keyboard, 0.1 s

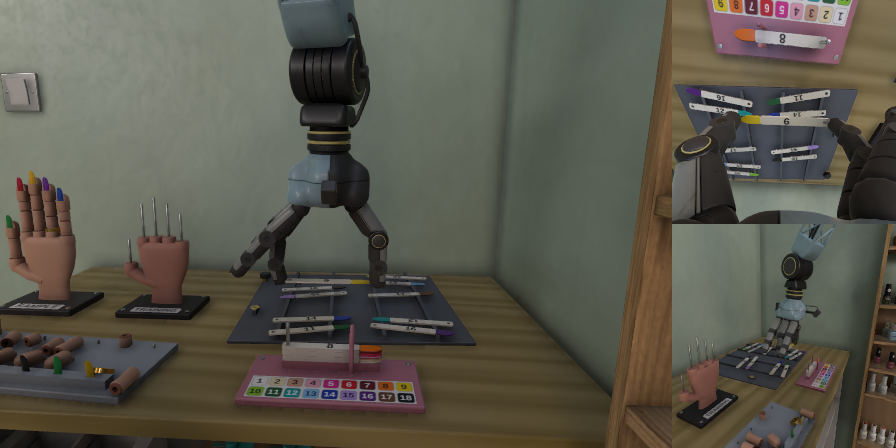R -10 177 576, 0 100 9, -100 -1 4, 122, tips 0 -72 179, 30 126 156, 0 73 179, -30 126 156. Base. Camera 284, 0 18 98, 100 0 0

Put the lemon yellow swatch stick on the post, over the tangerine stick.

> d1 f1 s21 e1 x15
